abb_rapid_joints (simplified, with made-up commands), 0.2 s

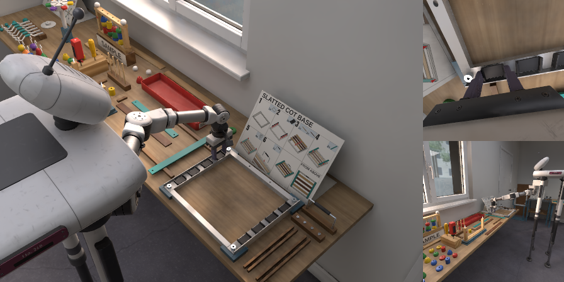R joints -54 82 104 65 92 74 77, 825 222 37, 1 -1 -100, -100 -1 -1, 46. Torso joints 659. Base. Camera -52 -725 1310, 48 55 -68, 75 -66 0
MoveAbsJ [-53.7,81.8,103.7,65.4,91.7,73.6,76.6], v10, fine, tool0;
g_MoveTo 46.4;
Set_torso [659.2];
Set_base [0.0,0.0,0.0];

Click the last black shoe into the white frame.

MoveAbsJ [-53.7,81.8,103.8,65.3,91.7,73.6,76.6], v10, fine, tool0;
g_MoveTo 56.4;
